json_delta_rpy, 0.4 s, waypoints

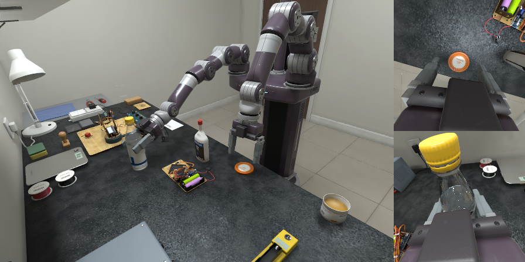R 820 -18 866, 92 19 -33, 20 -98 0, 63. L 520 273 835, 18 4 -98, 16 -99 -1, 92. Camera 1014 700 1286, -51 -72 -47, -79 60 -7

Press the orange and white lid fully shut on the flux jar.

{"right": {"position": {"x": -0.2, "y": -0.2, "z": 0.5}, "rotation": {"roll": -0.1, "pitch": 0.1, "yaw": 0.0}, "grip": 1.00}, "left": {"position": {"x": -0.1, "y": -0.1, "z": 0.3}}}
